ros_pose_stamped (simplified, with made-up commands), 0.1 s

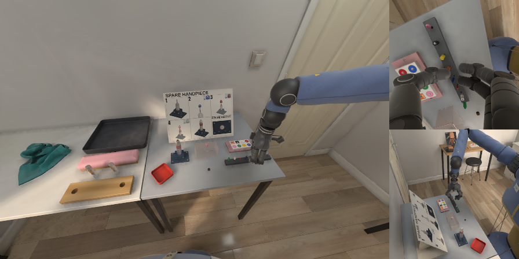R 577 -260 50, 0 1 -100, -98 20 0, 15, tips 0 -19 158, 15 18 160, -15 18 160. Base. Camera 140 2 598, 75 7 -66, 9 -100 0
pose: {position: {x: 0.5771, y: -0.2605, z: 0.0497}, orientation: {x: -0.632, y: 0.775, z: 0.005, w: 0.004}}
gripper: {position: 0.0146}
thumb: {thumb_x: 0.0000, thumb_y: -0.0192, thumb_z: 0.1582}
index: {index_x: 0.0152, index_y: 0.0179, index_z: 0.1599}
middle: {middle_x: -0.0152, middle_y: 0.0178, middle_z: 0.1603}
base: {forward: 0.0000, left: 0.0000, turn_left: 0.000}

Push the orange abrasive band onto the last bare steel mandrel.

pose: {position: {x: 0.5754, y: -0.2600, z: 0.0448}, orientation: {x: -0.632, y: 0.775, z: 0.001, w: -0.001}}
thumb: {thumb_x: 0.0000, thumb_y: -0.0189, thumb_z: 0.1582}
index: {index_x: 0.0152, index_y: 0.0181, index_z: 0.1599}
middle: {middle_x: -0.0152, middle_y: 0.0179, middle_z: 0.1602}
